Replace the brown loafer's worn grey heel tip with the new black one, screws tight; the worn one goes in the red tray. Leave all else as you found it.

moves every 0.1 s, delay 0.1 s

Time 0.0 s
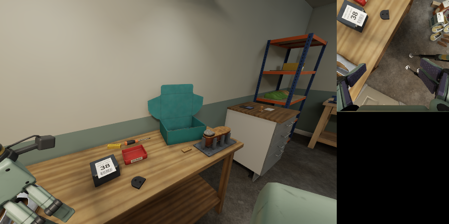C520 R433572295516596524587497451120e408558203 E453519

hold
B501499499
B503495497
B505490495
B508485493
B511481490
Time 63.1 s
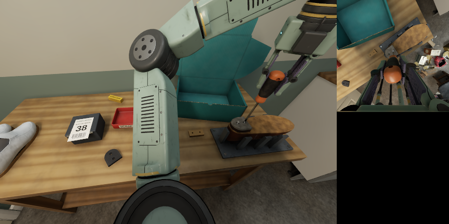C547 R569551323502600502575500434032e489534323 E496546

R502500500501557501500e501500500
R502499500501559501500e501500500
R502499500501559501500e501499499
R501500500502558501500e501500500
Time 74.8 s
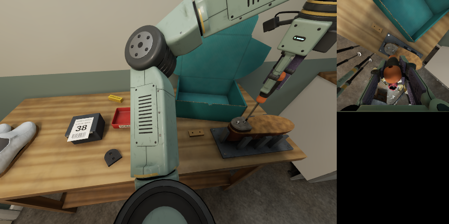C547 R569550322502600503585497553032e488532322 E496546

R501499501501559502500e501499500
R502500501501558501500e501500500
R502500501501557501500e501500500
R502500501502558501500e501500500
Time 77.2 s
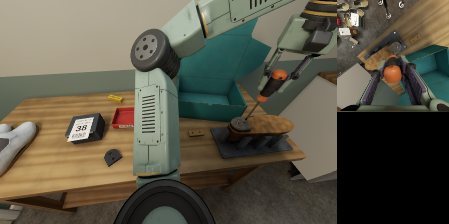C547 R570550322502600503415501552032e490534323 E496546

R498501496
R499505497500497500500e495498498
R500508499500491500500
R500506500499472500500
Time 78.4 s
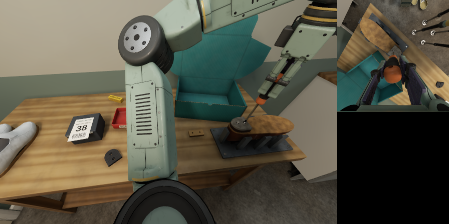C547 R570552322502600503441503419032e486527319 E496546

R499502502498440498500e499501501
R499502502498441499500e499501501
R500502501498441499500e499501500
R499502501499440499500e499501500
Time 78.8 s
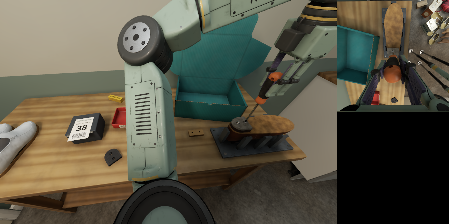C547 R570552322502600502534501406032e486527319 E496546

R499502501499440499500e498501500
R499503501499440498500e497501501
R499503501499442498500e498502501
R499503500499441498500e498502501
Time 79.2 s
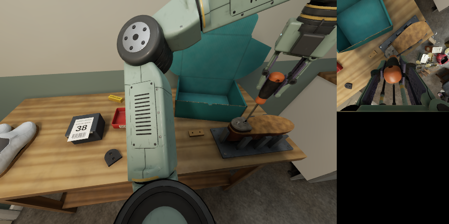C547 R569552322502600503590499456032e486527318 E496546

R499503500499441498500e498502501
R499503500498440498500e498501501
R500503500498440498500e499501501
R500503499498441498500e499502501
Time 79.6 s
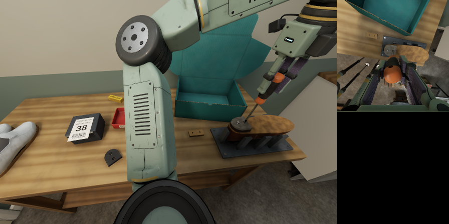C547 R569552322502600502587497550032e485527318 E496546

R501503499499445499500e500502501
R501503500499464499500
hold
hold
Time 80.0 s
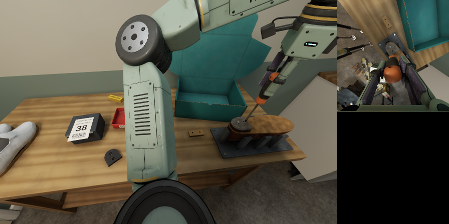C547 R569551322502600503540497591032e485527318 E496546

R500503500
R500502500
R500498500500502500500e501504503
R500495500500509500500
R500494501500528501500
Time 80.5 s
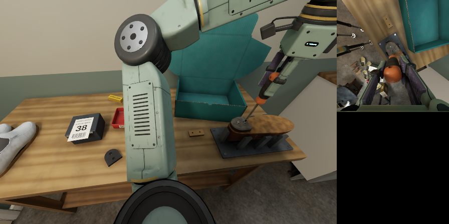C547 R569551322502600503542497590032e485528319 E496546

R500496501501547501500
R500499501501556501500e508514510
R500501502502558502500e504507505
R501500501502558502500e502500501
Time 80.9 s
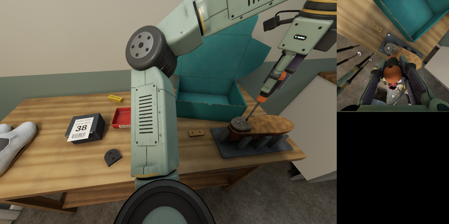C547 R569550322502600502585497553032e488532322 E496546

R502499501502557501500e501499500
R502500501501557501500e501499499
R502500501501557501500e501500500
R502499501501559502500e502500500
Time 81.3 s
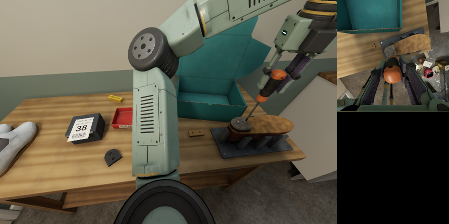C547 R569550323502600502596499471032e489533322 E496546

R501499501502558502500e502500500
R501500500502557501500e501500500
R502500500501558501500e500500500
R502500500501558502500e500499499
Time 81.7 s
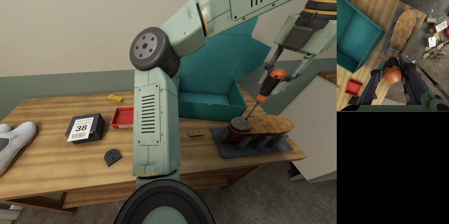C547 R570550323502600503541502409032e490533323 E496546

R501500499501559502500e500499499
R501500499501558501500e501500500
R500500499501558501500e501501501
R500500499501558502500e501500500
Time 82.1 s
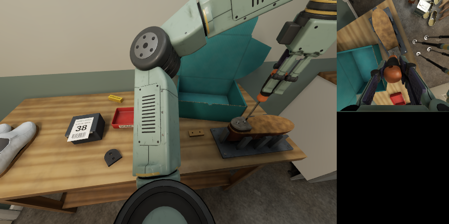C547 R570550323502600502457503410032e490532322 E496546

R500499499502559502500e500500500
R500499499501558501500e498499499
R499500499501557501500e499500500
R499500500501558502500e499500500
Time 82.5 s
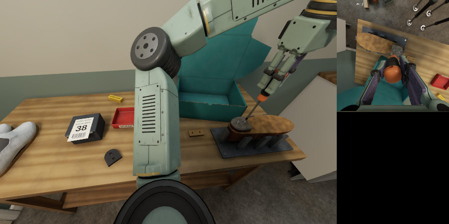C547 R570550322502600502404503473032e490532322 E496546

R499500500501554502500e499500500
R499500499501539501500e499500500
R499500499501521500500
R500500500500509500500e501500500
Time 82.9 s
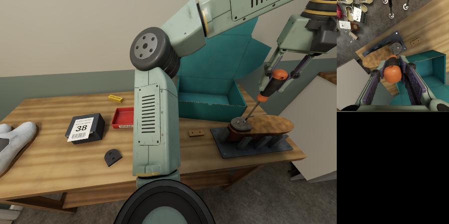C547 R570550322502600502411501545032e490533323 E496546

hold
R500499500500500500500
R500499500
hold
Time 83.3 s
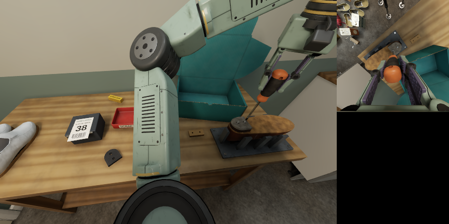C547 R570550322502600502415501552032e490533323 E496546

R499500498
R498501497
R498504498500497500500
R499507500500491500500
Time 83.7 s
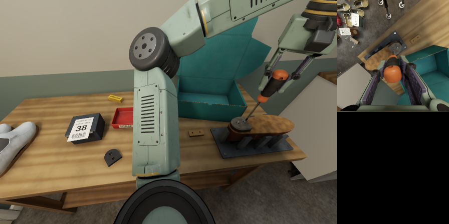C547 R569550321502600503414501552032e489533323 E496546

R501506501499472500500
R501502501499453499500
R501502501499443499500e493485489
R501502501499441499500e497494495
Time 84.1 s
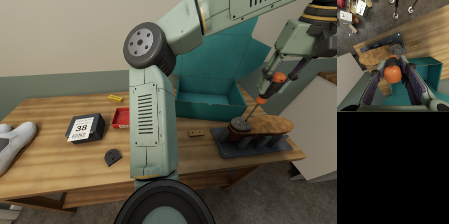C547 R570551322502600502401502515032e487529320 E496546

R501502501499440499500e500499499
R501502502499441499500e500501500
R500502502499440498500e500502501
R500502502499439498500e499502501
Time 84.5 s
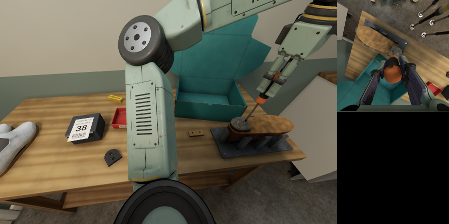C547 R570551322502600503424503435032e486527319 E496546

R500502502499440498500e499501501
R500502502498442499500e499501501
R499502502499441498500e499501501
R499502501499440498500e498501500
